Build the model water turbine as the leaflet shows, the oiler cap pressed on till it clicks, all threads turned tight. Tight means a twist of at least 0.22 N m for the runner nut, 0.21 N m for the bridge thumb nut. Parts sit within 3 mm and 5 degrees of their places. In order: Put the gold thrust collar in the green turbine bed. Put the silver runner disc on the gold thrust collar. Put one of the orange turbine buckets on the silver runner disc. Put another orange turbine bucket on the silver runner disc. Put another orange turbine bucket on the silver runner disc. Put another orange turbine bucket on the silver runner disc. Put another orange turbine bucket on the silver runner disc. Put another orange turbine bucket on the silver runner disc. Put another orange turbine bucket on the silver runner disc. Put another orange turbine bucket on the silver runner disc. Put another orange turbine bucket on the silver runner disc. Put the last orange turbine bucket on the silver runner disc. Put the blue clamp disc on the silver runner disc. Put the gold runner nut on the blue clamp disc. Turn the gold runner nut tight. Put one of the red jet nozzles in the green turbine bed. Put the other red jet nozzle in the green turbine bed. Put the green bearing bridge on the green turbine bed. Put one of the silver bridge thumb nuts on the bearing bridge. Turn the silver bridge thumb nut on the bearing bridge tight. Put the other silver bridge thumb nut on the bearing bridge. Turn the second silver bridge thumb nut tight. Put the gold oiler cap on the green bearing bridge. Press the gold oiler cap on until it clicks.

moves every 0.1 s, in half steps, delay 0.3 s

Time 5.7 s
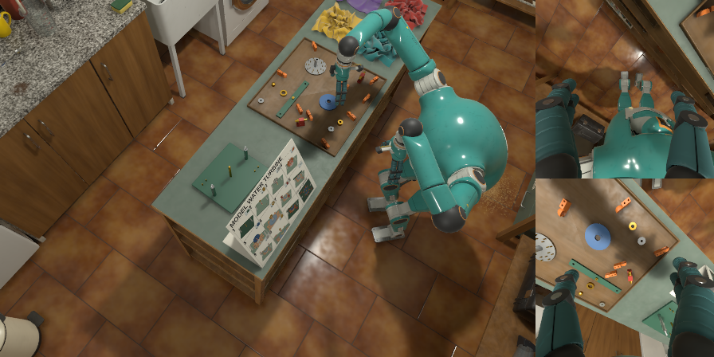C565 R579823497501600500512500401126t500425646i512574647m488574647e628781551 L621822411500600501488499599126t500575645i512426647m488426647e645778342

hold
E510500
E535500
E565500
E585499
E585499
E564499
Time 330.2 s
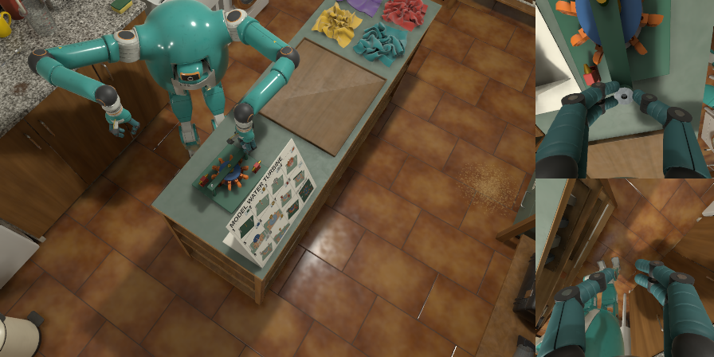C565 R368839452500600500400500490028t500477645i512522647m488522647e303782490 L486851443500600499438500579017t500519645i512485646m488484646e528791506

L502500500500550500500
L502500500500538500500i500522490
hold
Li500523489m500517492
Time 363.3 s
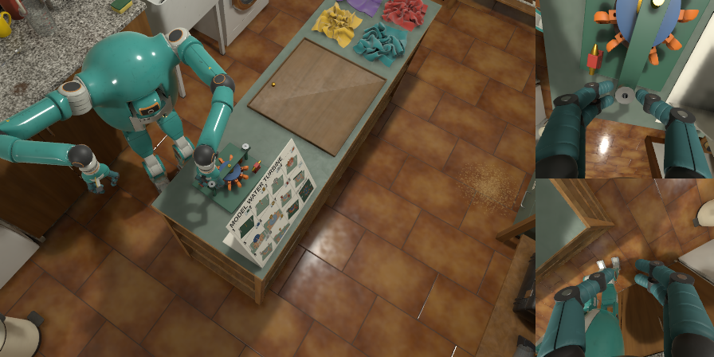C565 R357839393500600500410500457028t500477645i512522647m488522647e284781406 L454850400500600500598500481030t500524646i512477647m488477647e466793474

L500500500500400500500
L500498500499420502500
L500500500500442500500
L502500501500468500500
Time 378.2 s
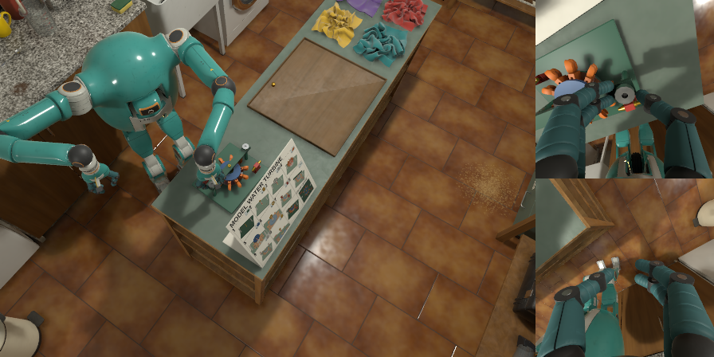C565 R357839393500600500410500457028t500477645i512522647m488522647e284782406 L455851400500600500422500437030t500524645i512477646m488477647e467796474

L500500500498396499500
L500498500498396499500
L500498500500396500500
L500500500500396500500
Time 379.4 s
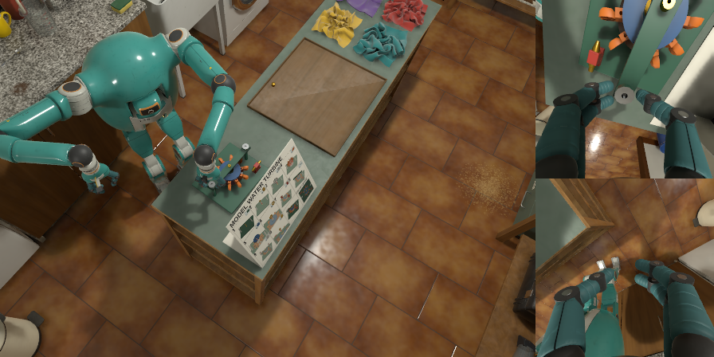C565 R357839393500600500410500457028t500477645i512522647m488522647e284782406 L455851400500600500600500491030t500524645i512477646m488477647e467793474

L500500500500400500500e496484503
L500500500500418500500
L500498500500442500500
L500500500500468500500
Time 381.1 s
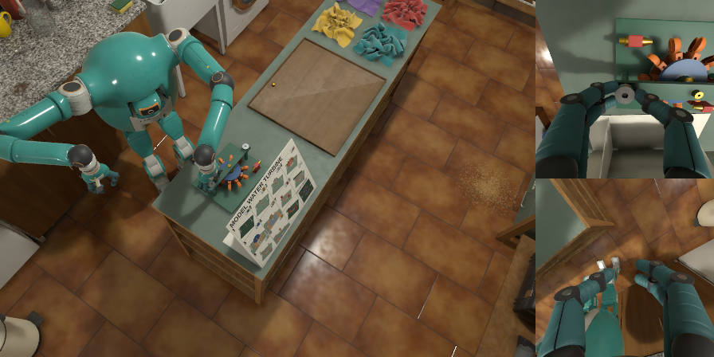C565 R357839393500600500410500457028t500477645i512522647m488522647e283782406 L454851400500600500562500578021t500522646i512484647m488483647e466791474

L500500500500576500500t500478491i500516493m500518493
L500500500500596500500i500515494
L500500500500606500500t500479491i500515494m500517493
L500500500500608500500t500478490i500517493m500518492
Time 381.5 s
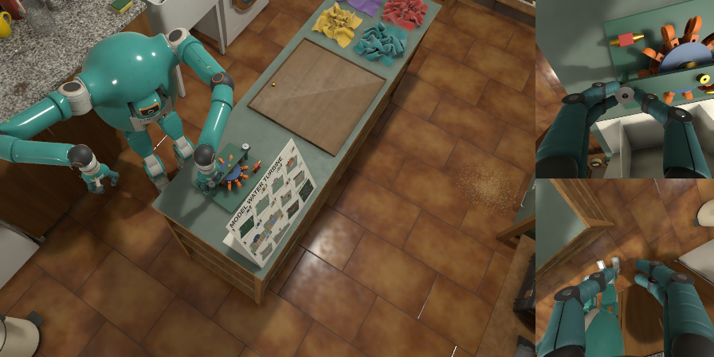C565 R357839393500600500410500457028t500477645i512522647m488522647e284782406 L454851400500600499587500550017t500520645i512486646m488485647e466791474

L500500500500608500500t500475488i500519492m500520491
L500500500500610500500t500473487i500521491m500522490
L500498500500608500500t500472486i500521490m500523490
L500498500500608500500
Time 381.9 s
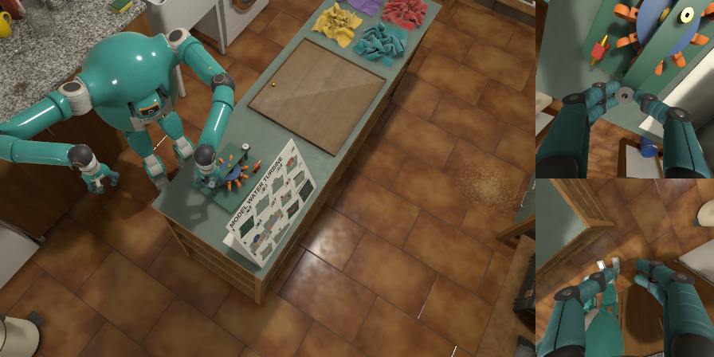C565 R357839393500600500410500457028t500477645i512522647m488522647e284782406 L454851400500600499596500471016t500519645i512486646m488485646e467793475

L500500500500608500500
L500500500498610499500
L500498500498608499500
L500498500500608500500
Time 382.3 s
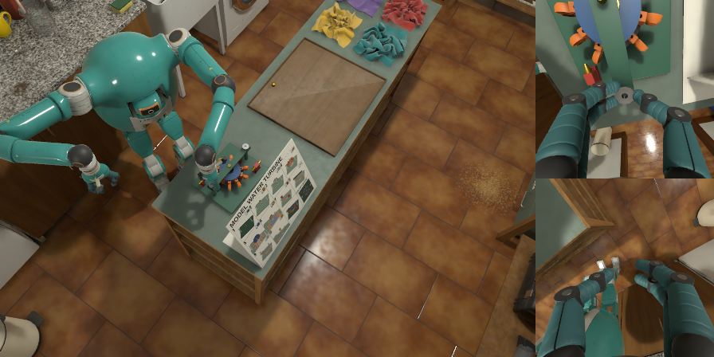C565 R357839393500600500410500457028t500477645i512522647m488522647e284782406 L455851400500600500544500410016t500519645i512486646m488485646e467795474

L500500500501608498500
L500500500500610500500
L500498500500610500500
L500498500500604500500
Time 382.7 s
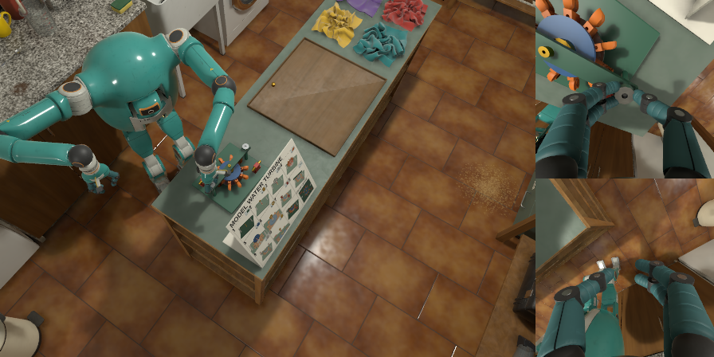C565 R357839393500600500410500457028t500477645i512522647m488522647e284782406 L455851400500600500465500406016t500519645i512486646m488485646e467796474

L500500500498584499500
L500498500498560499500
L500498500500534500500
hold
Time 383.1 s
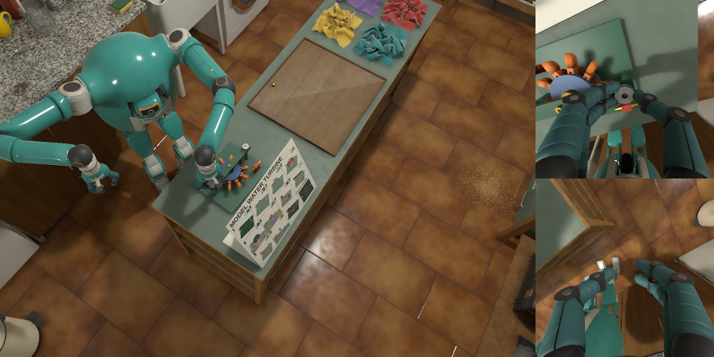C565 R357839393500600500410500457028t500477645i512522647m488522647e284782406 L455851400500600500410500456016t500519645i512486646m488485646e467797474

hold
hold
hold
hold
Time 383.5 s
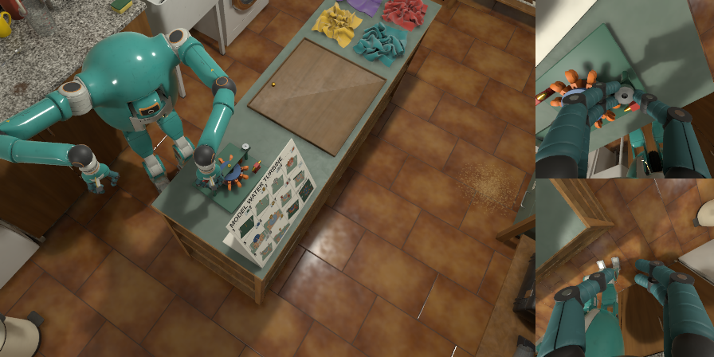C565 R357839393500600500410500457028t500477645i512522647m488522647e284782406 L455851400500600500405500470016t500519645i512486646m488485646e467797474

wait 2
L500498500500532500500
L500498500500562500500
L500498500500574500500
L500498500500568500500
L500498500500542500500
L500498500500516500500
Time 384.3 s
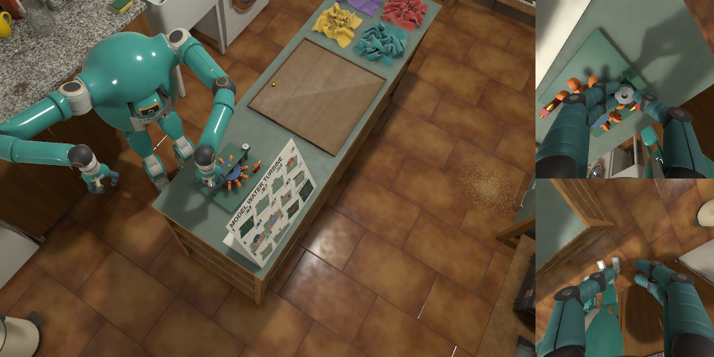C565 R357839393500600500410500457028t500477645i512522647m488522647e284782406 L455851400500600500400500499016t500519645i512486646m488485646e467797474

hold
hold
L500498500500526500500
L500498500500548500500
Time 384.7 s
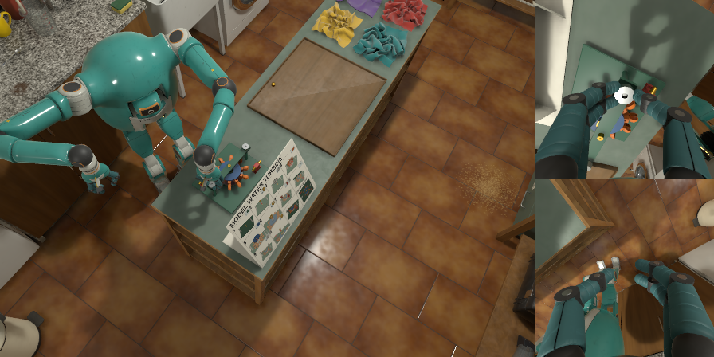C565 R357839393500600500410500457028t500477645i512522647m488522647e284782406 L455851400500600500403501524016t500519645i512486646m488485646e467797474

L500498500500536500500
hold
L500498500499504502500
hold
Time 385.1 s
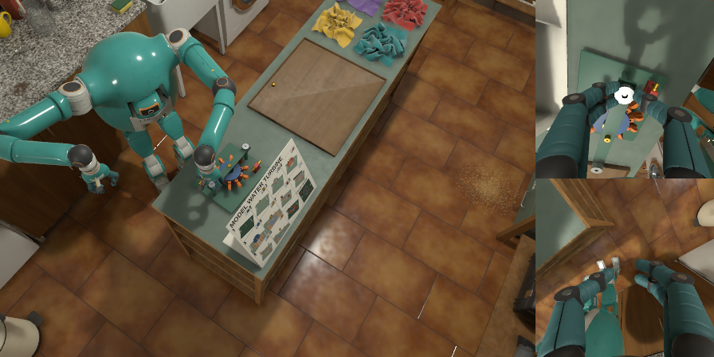C565 R357839393500600500410500457028t500477645i512522647m488522647e284782406 L455851400501600500410501543016t500519645i512486646m488485647e467798474

Lt500479490i500517493m500518492
L500496500t500492497i500506498m500506498
Lt500501500i500499500m500499500
L499496502t500502500i500498500m500498500
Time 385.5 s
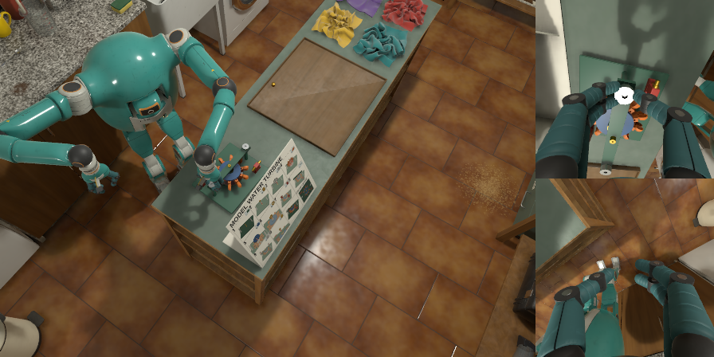C565 R357839393500600500410500457028t500477645i512522647m488522647e284782406 L455851400500600499411500545017t500520645i512486646m488485647e467798474

L499492502t500502500i500497500m500497500
L500484500t500503500i500496500m500497500
L500476500t500504500i500493500m500493500
L500484500t500502500m500495500
L500494500i500496500
